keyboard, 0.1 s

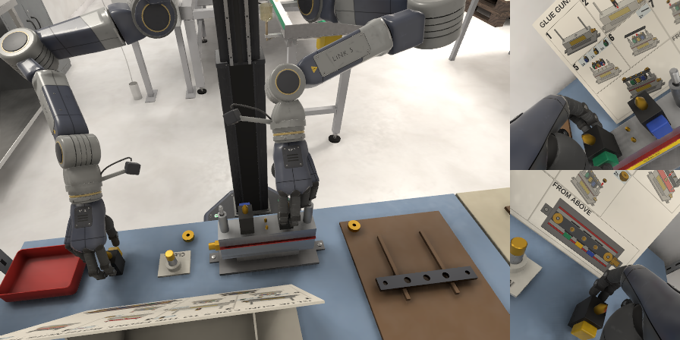R -339 591 364, 2 100 -2, 11 -2 -99, 60, tips 15 9 124, 24 84 125, 7 84 126, -10 40 64, -21 40 56. L 39 488 402, 0 100 -2, -11 2 99, 41, tips 15 -19 124, 24 -75 126, 6 -76 125, -10 -40 64, -21 -39 58. Base. Camera 1483, -3 69 72, 100 4 0

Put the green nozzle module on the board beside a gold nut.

R> d1 r14 L> r12 w1 x16 thumb 1 -2 0 index 0 3 0 middle 1 3 0 ring 0 0 -1
